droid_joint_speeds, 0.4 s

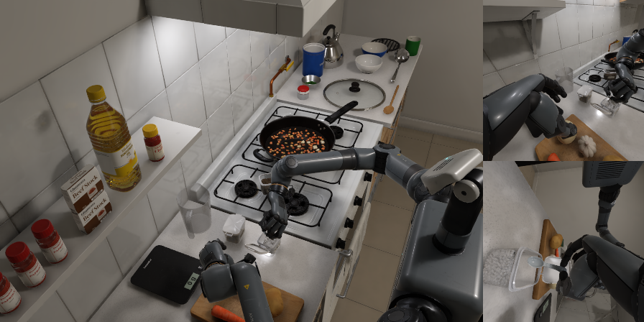R joints 44 59 -39 101 131 -65 -123, 546 -68 114, 40 66 -64, -77 62 16, 1, tips 18 32 107, 25 56 109, 6 44 69, -13 41 61. L joints 54 86 -47 122 103 -37 28, 561 135 222, -8 -50 -86, -89 43 -17, 60, tips 17 -9 124, 27 -85 125, 6 -85 125, -16 -86 121. Torso joints 696. Camera 159 712 1171, 38 -66 -65, -89 -46 -6

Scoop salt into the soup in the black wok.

[-0.14, 0.00, 0.00, -0.04, -0.01, 0.03, -0.18, 1.00, 0.000, 0.000, 0.000, 0.000, 0.000, 0.000, 0.000, 0.000, 0.000, 0.000, 0.000, 0.000, 0.00, 0.00, 0.00, 0.00, 0.00, 0.00, 0.00, 0.37, 0.000, 0.000, 0.000, 0.000, 0.000, 0.000, 0.000, 0.000, 0.000, 0.000, 0.000, 0.000, 0.003]
